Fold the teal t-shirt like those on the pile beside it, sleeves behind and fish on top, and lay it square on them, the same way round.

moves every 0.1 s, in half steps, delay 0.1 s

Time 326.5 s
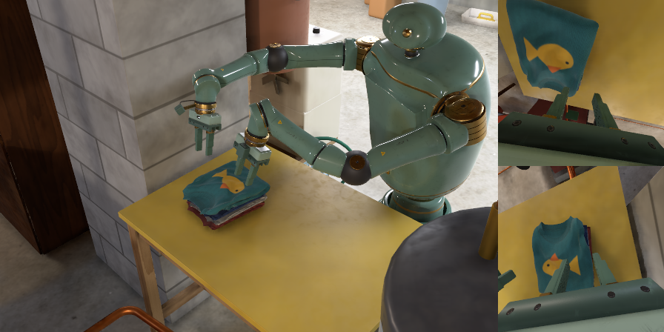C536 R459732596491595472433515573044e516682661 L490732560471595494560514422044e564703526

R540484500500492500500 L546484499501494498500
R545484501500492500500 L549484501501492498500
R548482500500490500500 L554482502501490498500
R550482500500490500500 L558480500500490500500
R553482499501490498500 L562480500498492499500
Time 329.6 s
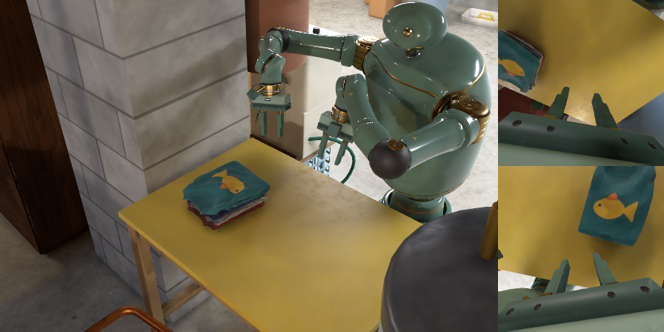C536 R511719596501596471412515545044e519676683 L550719561474596486582514445044e576676499

done
